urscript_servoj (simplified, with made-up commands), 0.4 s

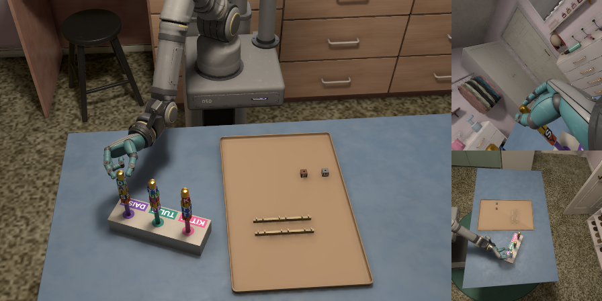R joints 31 33 7 111 6 -53 81, 605 -243 1019, 99 12 -3, 12 -99 1, 9, tips 12 24 104, 13 54 106, 5 37 53. Torso joints 514. Base. Camera 1371 -81 1852, -70 5 -71, 8 100 0
servoj([0.5370, 0.5816, 0.1158, 1.9325, 0.1082, -0.9297, 1.4195])
rq_move(227)
set_thumb([0.012, 0.024, 0.104])
set_index([0.013, 0.054, 0.106])
set_middle([0.005, 0.037, 0.053])
set_torso([0.514])
set_base([0.000, 0.000, 0.0000])

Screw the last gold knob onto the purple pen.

servoj([0.8329, 0.8432, 0.1044, 1.4504, -1.2538, -1.0790, 2.2998])
rq_move(220)
set_thumb([0.012, 0.023, 0.104])
set_index([0.013, 0.056, 0.106])
set_middle([0.005, 0.036, 0.059])
set_base([0.000, 0.000, -0.0001])
